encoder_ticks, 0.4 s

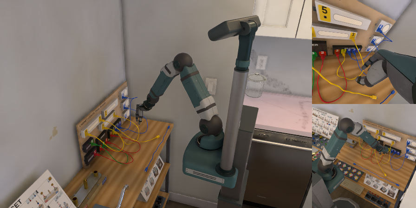R joints 23 30 117 -3 25, 572 -184 1026, 12 23 -97, 73 -68 -7, 15, tips 15 26 124, 15 68 125, 7 44 74. Torso joints 752. Camera -151 1131 1940, 36 -81 -47, -91 -41 0
2307,2394,3377,2016,2334,15,15,26,124,15,68,125,7,44,74,752

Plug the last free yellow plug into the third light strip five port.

2354,2425,3439,1861,2023,15,15,25,124,15,68,125,7,44,74,752
